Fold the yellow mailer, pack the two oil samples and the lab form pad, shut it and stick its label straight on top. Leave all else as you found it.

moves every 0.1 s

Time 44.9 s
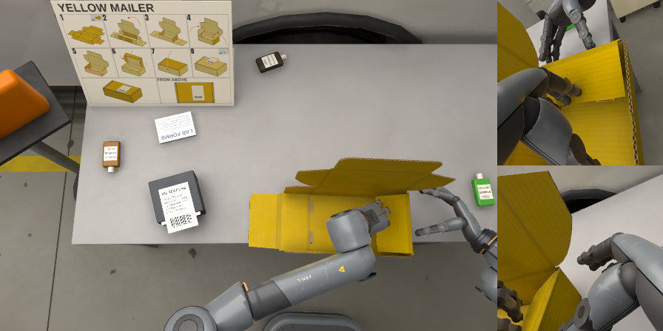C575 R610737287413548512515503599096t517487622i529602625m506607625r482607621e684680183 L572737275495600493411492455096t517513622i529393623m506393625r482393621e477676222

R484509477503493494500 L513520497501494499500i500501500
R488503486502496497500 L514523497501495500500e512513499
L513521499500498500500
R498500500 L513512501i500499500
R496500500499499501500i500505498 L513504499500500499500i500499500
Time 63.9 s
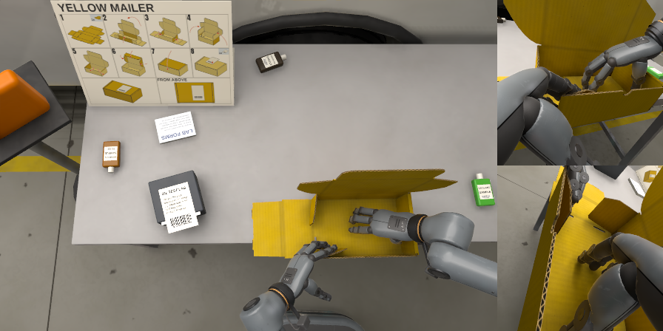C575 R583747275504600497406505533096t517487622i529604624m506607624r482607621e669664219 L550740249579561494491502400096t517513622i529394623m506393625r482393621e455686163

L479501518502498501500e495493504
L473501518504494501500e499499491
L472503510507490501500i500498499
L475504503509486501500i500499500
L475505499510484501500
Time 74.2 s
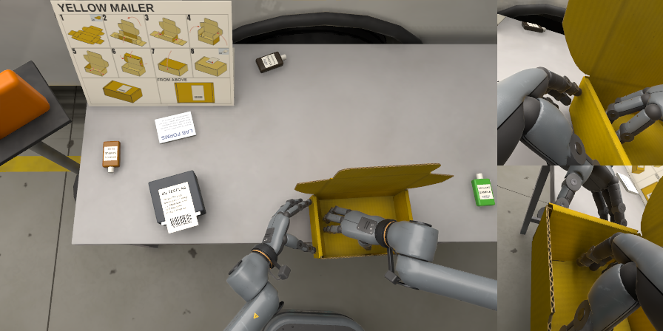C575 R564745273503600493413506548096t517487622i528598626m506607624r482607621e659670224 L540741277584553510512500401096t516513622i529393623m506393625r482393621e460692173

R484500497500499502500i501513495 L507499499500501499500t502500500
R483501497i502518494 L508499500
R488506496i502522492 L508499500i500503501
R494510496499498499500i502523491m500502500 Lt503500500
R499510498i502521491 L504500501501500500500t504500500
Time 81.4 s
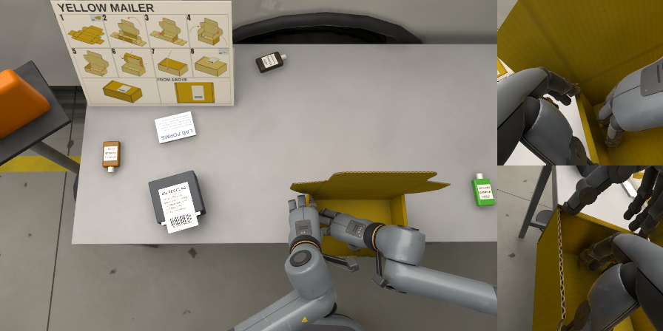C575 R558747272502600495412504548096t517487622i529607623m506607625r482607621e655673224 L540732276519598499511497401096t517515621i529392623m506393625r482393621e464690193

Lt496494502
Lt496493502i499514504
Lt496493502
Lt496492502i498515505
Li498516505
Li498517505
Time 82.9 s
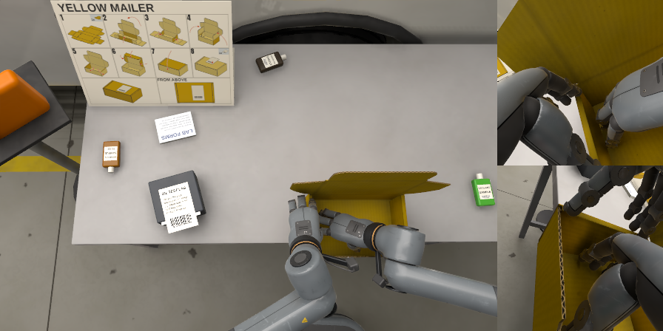C575 R558747272502600495412504548096t517487622i529607623m506608624r482607621e655673224 L540732276519598499511497401096t517514622i529393623m506393625r482393621e464690193

Lt497488503
Lt497487503i498518505
Li498519505
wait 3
Li498520505
Rm500503500
Lt497488502
Li498520504
Rm500502500 Lt497489502
hold
Rm500502501 Lt496491502
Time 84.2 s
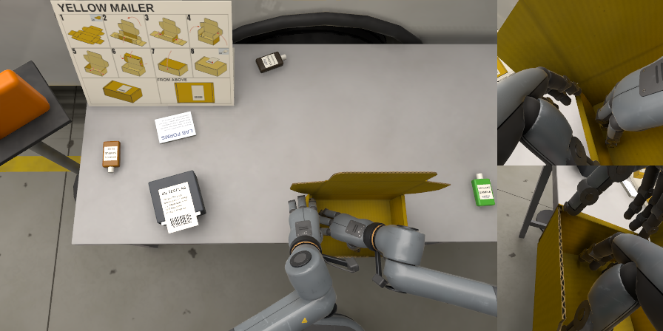C575 R558747272502600495412504548096t517487622i529607623m506608624r482607621e655673224 L540731276519598499511497401096t517513621i529392622m506393625r482393621e464690193

Lt496492501i498522505
Lt496493501i498523506
Lt496494500
Rm500502500
Li498523505
Lt496492502
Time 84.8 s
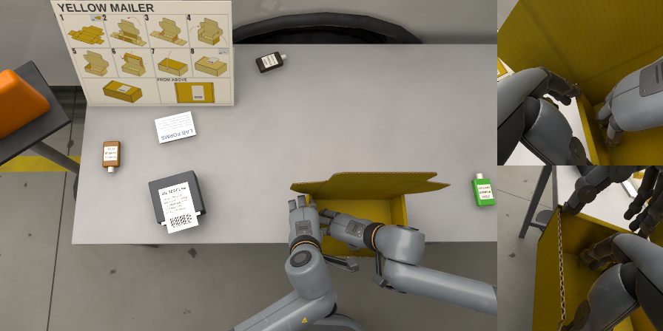C575 R558747272502600495412504548096t517487622i529607623m506607625r482607621e655673224 L540731276519598499511497401096t516514621i529394623m506393625r482393621e464690193

hold
hold
Lt497492502
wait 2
Lt497493501
Li498521505
hold
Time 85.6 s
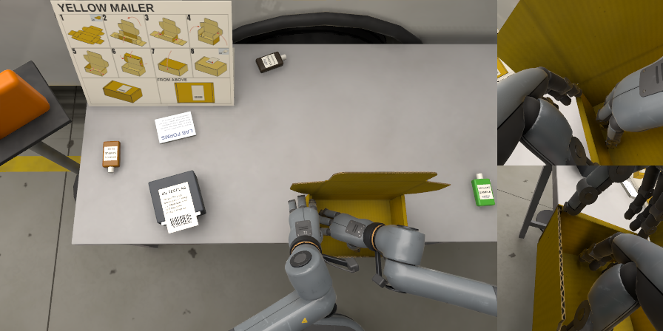C575 R558747272502600495412504548096t517487622i529607623m506607625r482607621e655673224 L540731276519598499511497401096t517514621i529394623m506393625r482393621e464690193

hold
Lt497494501
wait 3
Li498520504
Rm500501500 L496522497495500501500
L497513499497500500500
R501503502498498498500 L499502499498500500500t498494501e498497500
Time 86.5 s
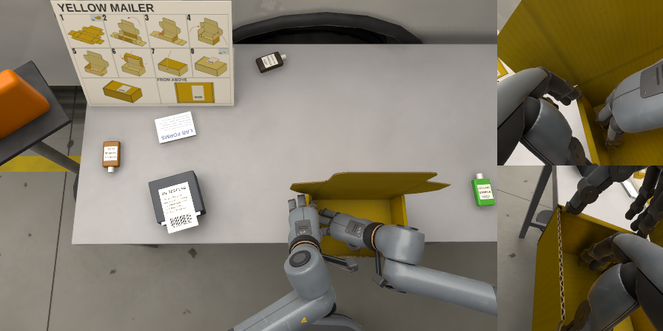C575 R558747272502600495412504548096t517487622i529607623m506607624r482607621e655673224 L539731277520598500511498401096t515513621i529398625m506393625r482393621e463690193

R504490504500494500500 L500491497498500500500i499512502e497495502
R509474505502491501500 L502484495500501499500t501501500i500504500e496494501
R516462500501494501500 L504484494503504499500t503504500i501492498
R523458494m500499500 L505491493505506500500i502484497
R525459491 L505496493507507500500i502482496
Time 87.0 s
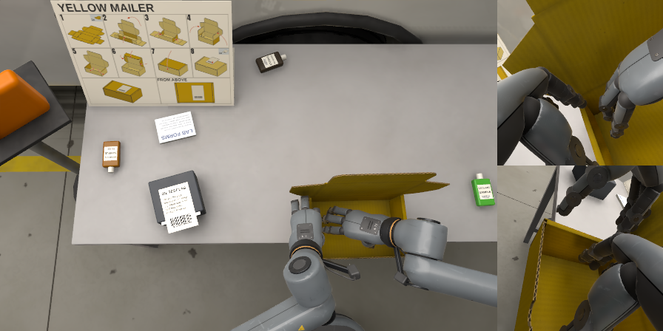C575 R564733272501600497408502540096t517487622i529606623m506608625r482607621e663663224 L540725275521598503506502400093t516512622i527411628m506393625r482393621e461687191

R523465493499501501500e525474490 L505497494507508500500t501501500i502483496
R518480495501507505500 L504498494507508500500
R513491497504513508500 L504498494507507500500
R512497496506515509500 L504497493506507500500
R513497496507515510500 L504496493507507500500i500498499
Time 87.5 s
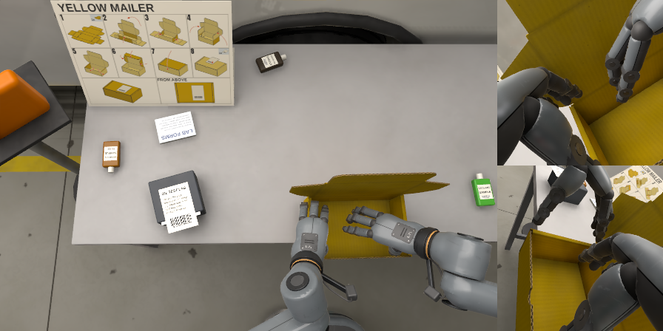C575 R573722269491600503416491553096t517487622i529606623m506607625r482607621e676660214 L543723271522597513492515401096t517513622i529396624m506393625r482393621e458686186

R514498495506514510500 L503497493507507499500
R514499495506514510500 L505498493507508499500
R514499495507515510500 L509498492509509500500
R514499494507515510500 L513498491511510500500
R515499493506515510500 L515499490512511499500
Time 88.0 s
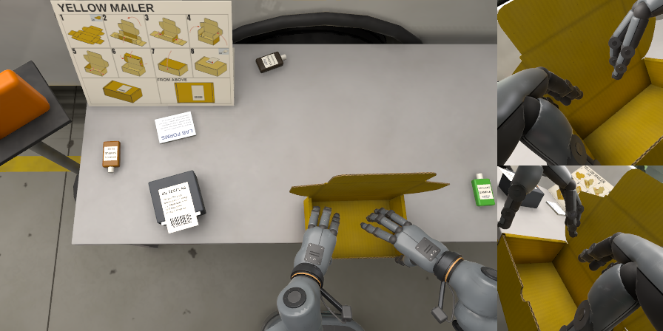C575 R580720267475595519437469571096t517487622i529606623m506607625r482607621e684674193 L547721268526593525476531408096t517513622i529398625m506393625r482393621e456686180

R515499493506515510500 L514500490511511499500
R515500493507515510500 L513504491510510499500
R514507494506514509500 L510512493509508500500
R509529498503508505500 L505528497505504500500e511515485
R503542503 L501536503e514516489
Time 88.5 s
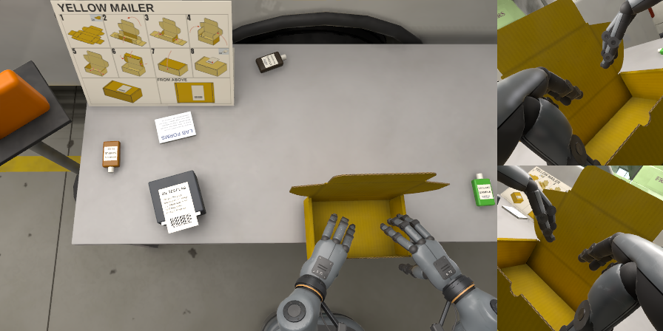C575 R587724265467587535461453579096t517487622i529606623m506607625r482607621e679690169 L553726264532588536463546419096t517513622i529398625m506393625r482393621e459691172

R500531510 L500526510e511511499
R500513517 L500511517
R500503525 L499503525
R499501530 L499500531
R499501534 L500500534
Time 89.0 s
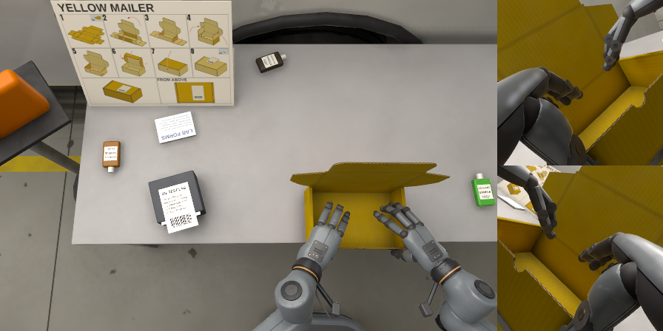C575 R587732276467587535461453579096t517487622i529606623m506607625r482607621e674694175 L553733274532588535463546419096t517513622i529398625m506393625r482393621e463694178

R500501535 L500500535
R500500534 L499500534
R499499533 L499499534
R499499534 L499499534
R500500535 L499499534
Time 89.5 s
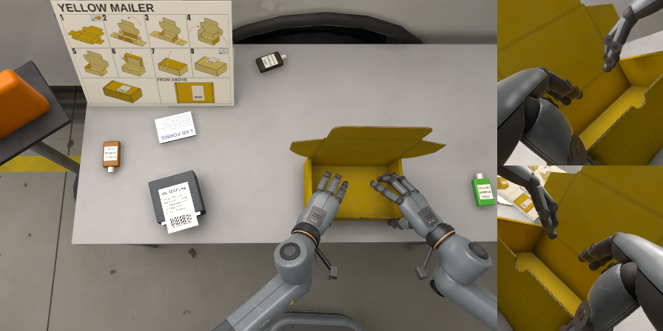C575 R586732295466587535461453579096t517487622i529606623m506607625r482607621e670692191 L553734293532588535463546419096t517513622i529398625m506393625r482393621e467693193

R500501534 L499500534e508493527
R500500529 L500500530
R500499516 L500499517
R500499504
hold
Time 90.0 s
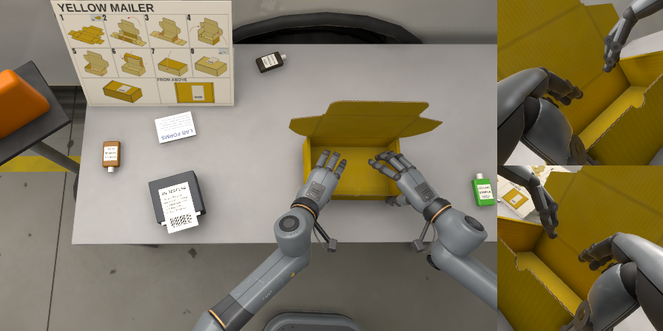C575 R586732307466587535461453579096t517487622i529606623m506607625r482607621e667690201 L553734306532588535463546419096t517513622i529398625m506393625r482393621e470690203

hold
hold
hold
hold
hold
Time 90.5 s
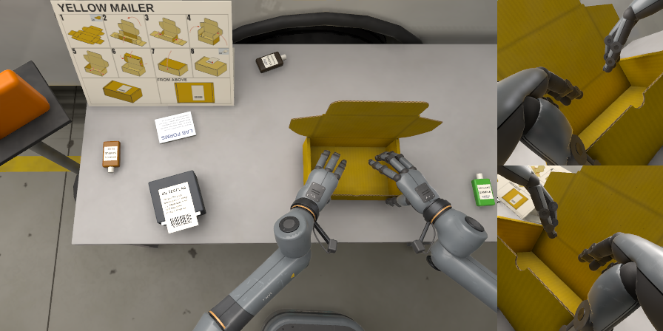C575 R586732306467587535461453579096t517487622i529606623m506607625r482607621e666690200 L553734305532588535463546419096t517513622i529398625m506393625r482393621e470690203

hold
hold
hold
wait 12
R508487487 L491487487
R519475475e530481483 L483475475500501500500t500491502i500501500m500503500r500503500
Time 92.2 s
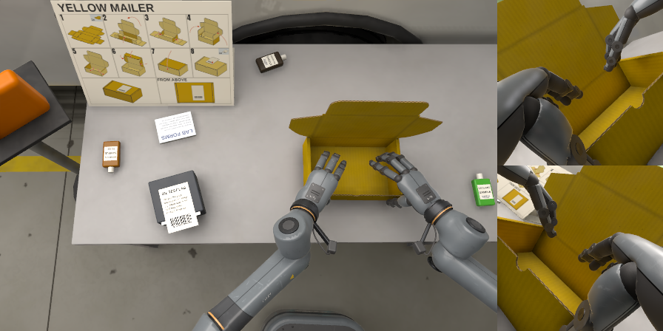C575 R588730305467588535461453580096t517487622i529606623m506607625r482607621e669689199 L552732303531588535463546419096t517513622i529397625m506393625r482393621e468689201

R531479468499498497500 L484479468500507503500t500485502i499507500m500508500r501509500
R540491467498496495500 L489490468499513507500t500483501i499510500m500512500r501512500
R544498470497495494500 L491497470498516509500t499488500i499509499m500512500r501512500
R546500471496494493500 L491498471498516509500t499496500i499508499m500512500r501512500
R546499470496494493500 L491498470498516508500t500497500i500504500m500505500r500505500
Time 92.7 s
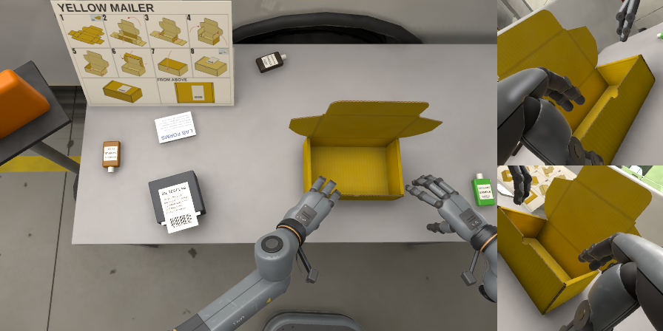C575 R609725288473591530452460578096t517487622i529606623m506607625r482607621e688669187 L544726286528592528441539429069t517495624i528410625m506408625r483408621e452669198

R545498468496495493500 L490497469497516508500i500504500m500505500r500505500
R545497468496495493500 L490497469497517509500t500495500i500501500m500499500
R546498469497495493500 L490498469498517509500t500492500i500502500m500499500
R546499469497495493500 L490498470498516509500t500501500i500501500m500502500
R545499469496495494500 L491498470498516509500t500503500
